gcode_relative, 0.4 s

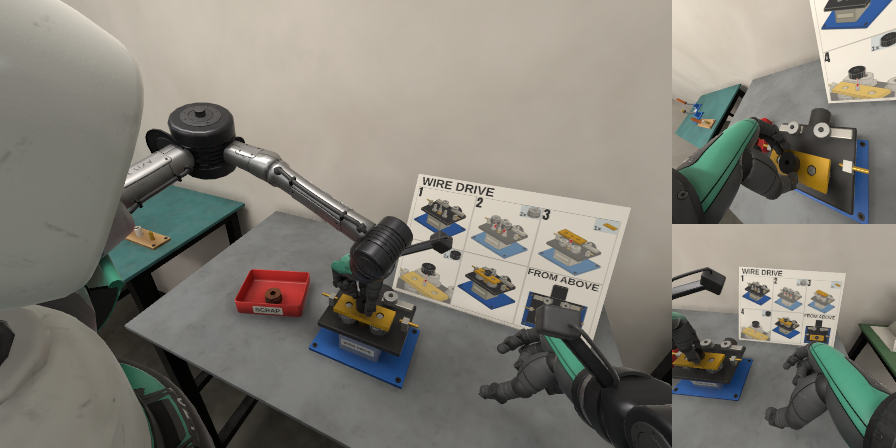R 449 -154 182, -6 55 -83, 99 14 2, 43, tips 15 7 124, 15 86 126, 6 44 74, -10 41 66, -21 39 60. L 447 86 135, -1 -3 -100, -46 -89 3, 35, tips 15 -22 124, 23 -72 125, 6 -72 126, -10 -40 66, -21 -39 59. Base. Camera 119 -194 569, 58 62 -52, 73 -69 -2

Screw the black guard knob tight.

T1 G91 G1 X0.0 Y0.0 Z0.0 A0.0 B0.0 C0.0 S42.5
T2 G91 G1 X-0.7 Y-1.3 Z-0.6 A0.2 B0.3 C28.9 S34.5
